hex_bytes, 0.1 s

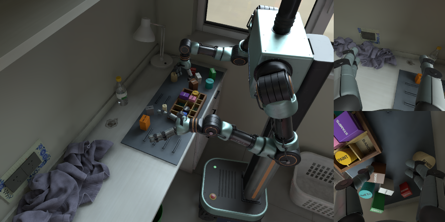R 98 1099 1282, 1 100 0, -67 0 75, 68, tips 0 -43 145, 12 42 147, -12 42 147. L -55 856 691, -96 19 18, 19 0 98, 126, tips 0 75 145, 12 -74 147, -12 -74 147. Base. Camera 1210, -1 74 67, 100 1 0

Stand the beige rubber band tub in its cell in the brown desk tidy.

7E691A81780F7FF8557668008008008008008008008008008017FE7FC800800800000800800800800800800800800800800800800
